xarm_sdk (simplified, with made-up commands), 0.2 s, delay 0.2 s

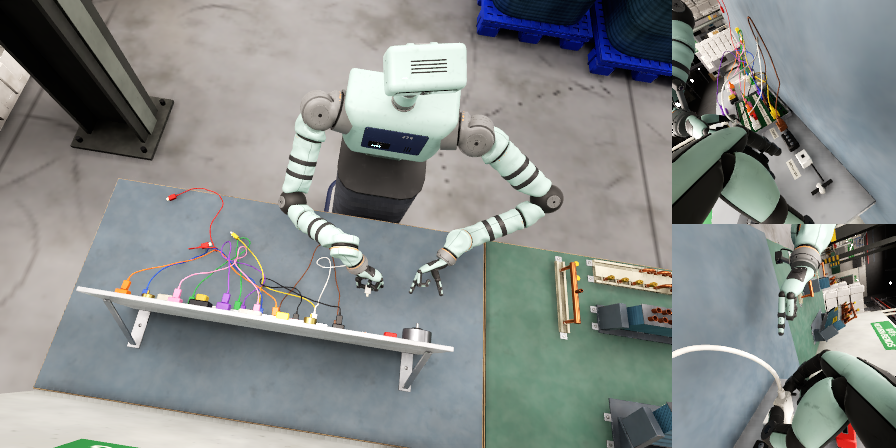R 528 -1 150, 49 0 -87, 0 100 0, 6, tips 15 26 91, 15 52 92, 5 38 53. L 495 193 101, 94 8 -34, -9 100 0, 61, tips 13 10 103, 13 -89 104, 5 -37 62. Base. Camera 764 -136 1290, -36 0 -93, -15 99 6
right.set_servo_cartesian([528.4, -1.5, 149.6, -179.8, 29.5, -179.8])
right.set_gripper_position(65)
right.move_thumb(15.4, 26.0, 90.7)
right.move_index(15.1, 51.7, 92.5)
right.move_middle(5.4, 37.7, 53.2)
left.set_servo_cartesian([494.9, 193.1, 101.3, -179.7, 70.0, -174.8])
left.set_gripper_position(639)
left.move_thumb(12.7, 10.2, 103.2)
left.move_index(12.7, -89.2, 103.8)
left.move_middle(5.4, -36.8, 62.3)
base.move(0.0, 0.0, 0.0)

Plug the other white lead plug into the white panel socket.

right.set_servo_cartesian([569.2, 62.8, 75.8, -179.8, 29.9, -179.9])
right.set_gripper_position(0)
right.move_thumb(17.1, 47.2, 77.4)
right.move_index(19.8, 29.5, 76.1)
right.move_middle(5.4, 37.8, 53.2)
left.set_servo_cartesian([495.2, 193.0, 101.5, -179.8, 70.1, -175.0])
left.set_gripper_position(638)
left.move_thumb(12.7, 10.4, 103.9)
left.move_index(13.1, -88.6, 103.8)
left.move_middle(5.4, -36.7, 61.6)
base.move(-0.1, 0.0, 0.0)
